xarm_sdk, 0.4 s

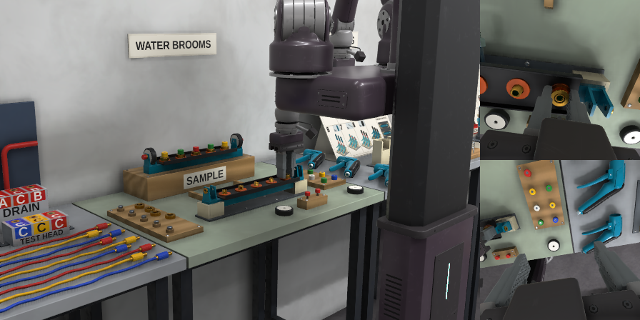R 377 -357 1076, 0 0 -100, 0 -100 0, 94. L 383 -126 871, 1 -1 -100, -5 -100 1, 24. Base. Camera -739 1107 1298, 71 -66 -23, -68 -73 0
right.set_servo_cartesian([376.8, -357.0, 1075.7, -179.9, 0.2, 0.0])
right.set_gripper_position(850)
left.set_servo_cartesian([382.8, -125.8, 871.4, 179.6, -0.7, -3.1])
left.set_gripper_position(219)
base.move(0.0, 0.0, 0.0)

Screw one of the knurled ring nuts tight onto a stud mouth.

right.set_servo_cartesian([376.9, -357.1, 1075.7, -180.0, 0.1, 0.0])
left.set_servo_cartesian([382.3, -125.4, 871.4, 180.3, -0.6, -54.9])
left.set_gripper_position(145)
base.move(0.1, 0.0, 0.0)
